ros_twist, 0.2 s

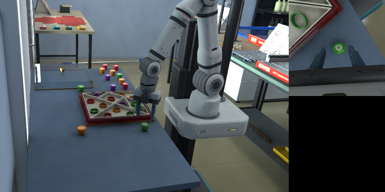R 121 -308 852, -1 1 -100, 52 85 0, 54. Base. Camera 1274 -683 1478, -87 27 -40, 26 96 9

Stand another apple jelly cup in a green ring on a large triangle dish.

twist: {linear: {x: 0.038, y: -0.001, z: -0.006}, angular: {x: 0.01, y: 0.00, z: 0.04}}
gripper: {position: 0.054}
cmd_vel: {linear: {x: 0.000, y: 0.000}, angular: {z: 0.00}}
